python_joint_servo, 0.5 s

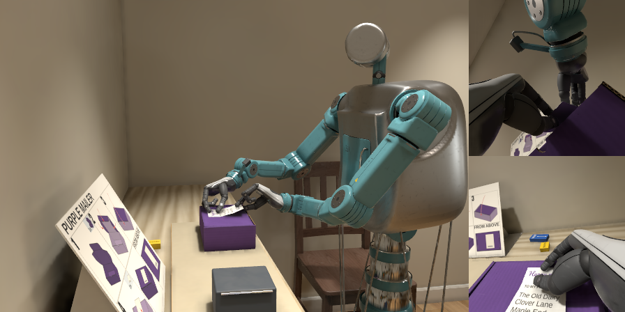R joints 35 28 -40 95 37 -39 68, 573 -66 97, 14 78 -61, 99 -17 0, 4, tips 16 33 124, 16 60 125, 6 44 74. L joints 39 -6 -89 73 -70 -94 95, 489 -64 108, 90 18 -40, -41 -2 -91, 0, tips 15 -37 124, 17 -51 125, 6 -44 68. Torso joints 313. Base. Camera 674 1186 456, -13 -98 -15, -99 13 0
right.servo_j([0.613, 0.493, -0.702, 1.665, 0.644, -0.673, 1.178])
right.gripper.move(0.004)
right.move_thumb(0.016, 0.033, 0.124)
right.move_index(0.016, 0.060, 0.125)
right.move_middle(0.006, 0.044, 0.074)
left.servo_j([0.684, -0.101, -1.556, 1.269, -1.225, -1.645, 1.659])
left.gripper.move(0.000)
left.move_thumb(0.015, -0.037, 0.124)
left.move_index(0.017, -0.051, 0.125)
left.move_middle(0.006, -0.044, 0.068)
torso.move(0.313)
base.move(0.000, 0.000, 0.000)

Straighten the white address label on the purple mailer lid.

right.servo_j([0.612, 0.491, -0.705, 1.658, 0.643, -0.673, 1.176])
right.gripper.move(0.005)
right.move_thumb(0.015, 0.032, 0.124)
right.move_index(0.016, 0.062, 0.126)
left.servo_j([0.687, -0.097, -1.552, 1.286, -1.223, -1.645, 1.645])
left.gripper.move(0.009)
left.move_thumb(0.015, -0.028, 0.124)
left.move_index(0.015, -0.061, 0.125)
left.move_middle(0.007, -0.043, 0.073)
